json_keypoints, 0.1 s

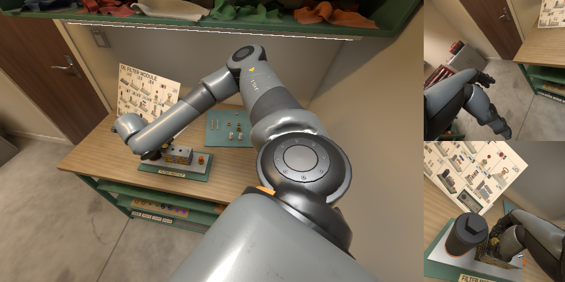R 541 -245 118, 0 0 -100, 33 -94 0, 20, tips 18 29 123, 25 63 124, 6 67 124, -13 40 58. L 542 273 254, 0 0 -100, -100 0 0, 96, tips 17 13 122, 29 -106 123, 6 -107 125, -18 -107 121. Base. Head -48 48. Camera 103 -58 624, 45 -50 -74, -74 -67 0
{"right": {"points": [541.2, -244.8, 238.4, 534.3, -226.3, 118.4, 547.3, -263.9, 118.4], "thumb": [17.7, 28.6, 123.4], "index": [25.0, 63.1, 124.0], "middle": [5.6, 66.7, 124.4], "ring": [-13.3, 40.5, 58.3]}, "left": {"points": [542.6, 272.7, 373.9, 484.4, 272.6, 254.0, 600.4, 272.6, 253.8], "thumb": [16.9, 12.7, 121.9], "index": [29.1, -106.0, 123.5], "middle": [5.6, -106.9, 124.6], "ring": [-18.0, -107.0, 121.0]}, "base": [0.0, 0.0, 0.000], "head": [-0.839, 0.839]}

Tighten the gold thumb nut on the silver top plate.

{"right": {"points": [538.6, -244.5, 238.3, 523.5, -229.8, 118.3, 554.4, -258.5, 118.3], "thumb": [17.0, 27.9, 123.3], "index": [24.9, 64.7, 124.0], "middle": [5.6, 67.6, 124.2], "ring": [-13.4, 40.3, 58.6]}, "left": {"points": [542.1, 272.2, 374.1, 484.0, 272.1, 254.2, 600.0, 272.1, 254.1]}, "base": [0.1, 0.0, 0.001]}
